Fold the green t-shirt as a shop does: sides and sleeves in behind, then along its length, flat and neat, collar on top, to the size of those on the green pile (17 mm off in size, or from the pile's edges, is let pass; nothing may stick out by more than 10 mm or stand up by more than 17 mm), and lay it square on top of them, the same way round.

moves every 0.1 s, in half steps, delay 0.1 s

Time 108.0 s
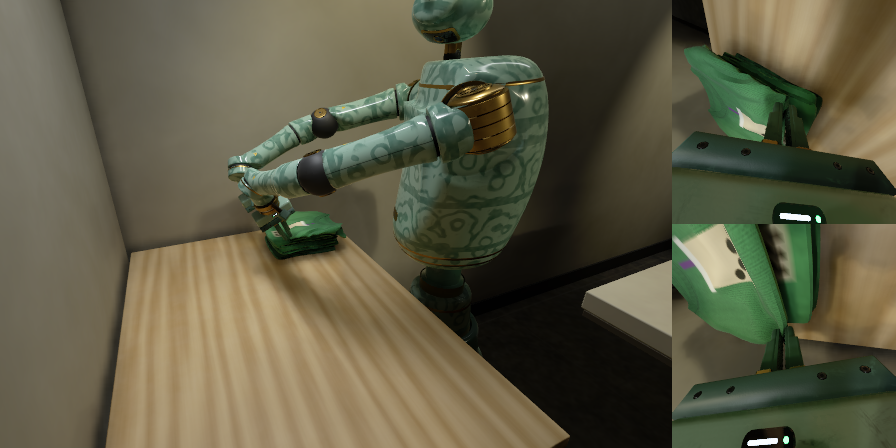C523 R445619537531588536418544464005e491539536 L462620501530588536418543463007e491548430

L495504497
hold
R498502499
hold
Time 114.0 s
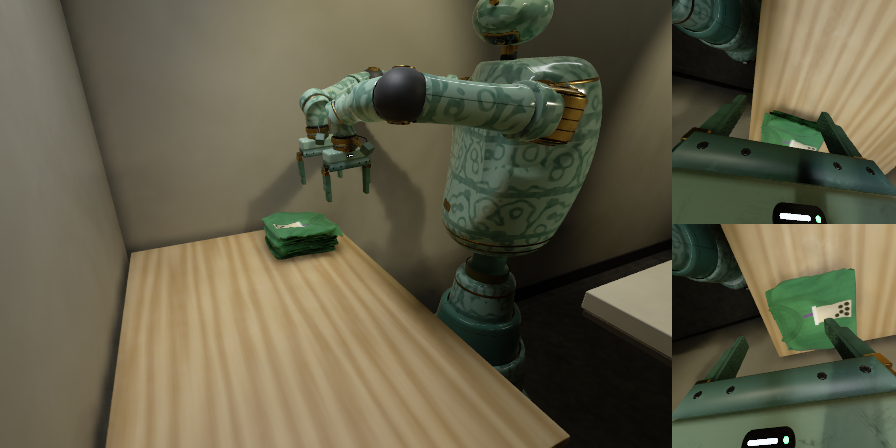C523 R490579517508600503405509470104e530511571 L508580480506600503409507459092e527510411

R505508495501522502500 L510510481499500504492
R505510495501524502500 L509512479497498505500
R505510495501526502494 L509512479497498505492
R505512495501528502500 L510510481
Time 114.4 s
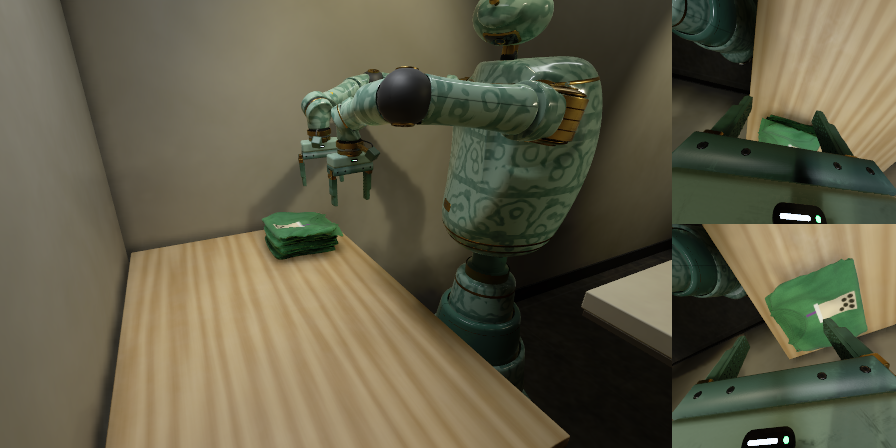C523 R491581516507600503401508485097e530512572 L509582476504600501409504458076e528510409

R505514495499528502497 L510510483499500504493
R505514495499530502500 L508510483
R505514497501530502497 L506510484499498502497
R505516495501530502500 L507508488499498502500
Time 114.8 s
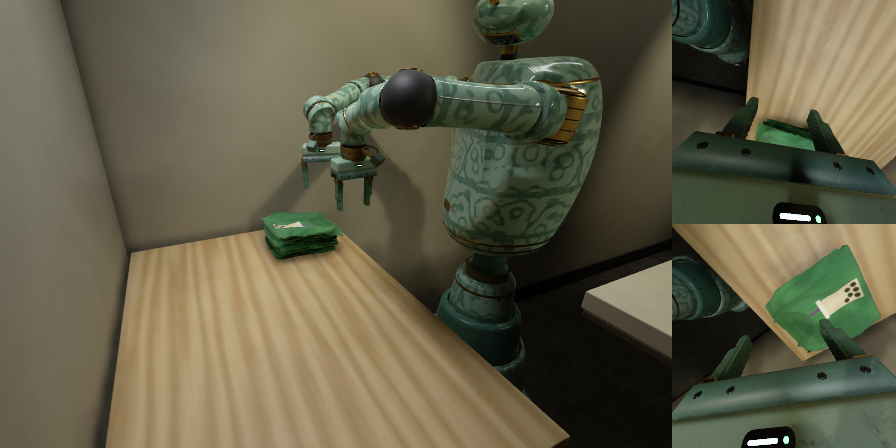C523 R492584515506600501400506506092e530515572 L511584473501600501409501458066e529511405

R505516495501532502496 L506504490
R505516495501534502500 L503502495
R505518495501534502497
R505522495501532502500
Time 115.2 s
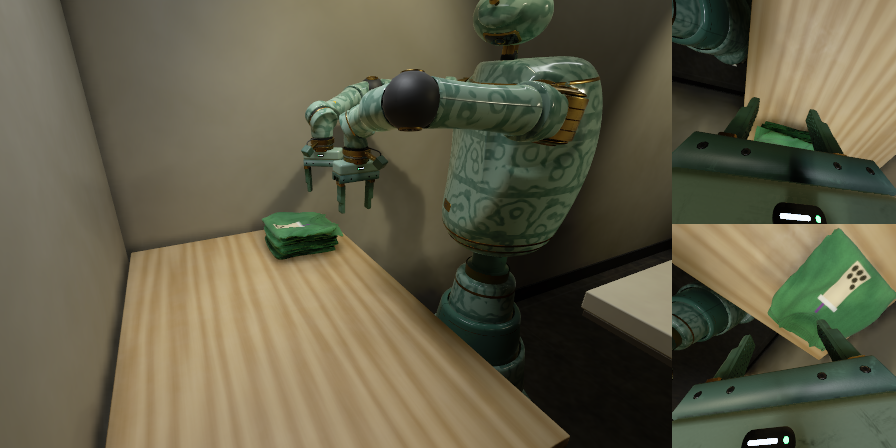C523 R492587514505600501405505529085e530518572 L512585471500600500410500457066e529511403

R505522497501532502497
R505520497501532502500
R503520495501532502496
R503520495499532502500
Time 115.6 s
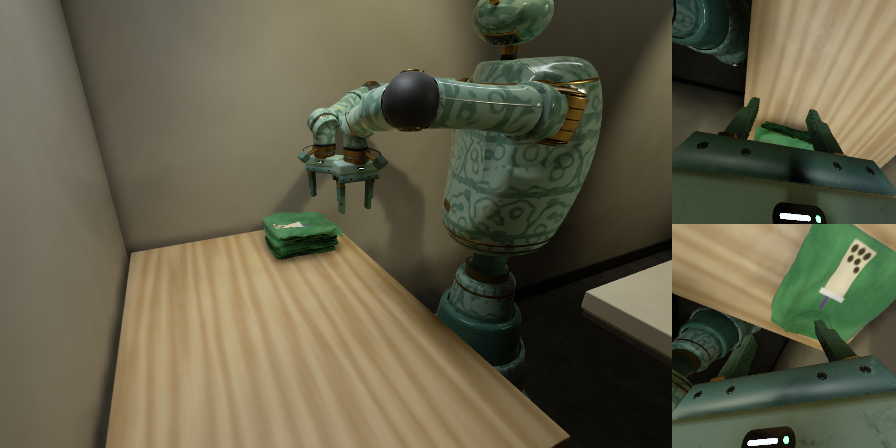C523 R493592513504600500414503551078e530521573 L512585471500600500410500457066e529511403

R505522495501532504497
R503522497501530504500
R503522497501528502500
R503522497501528502500
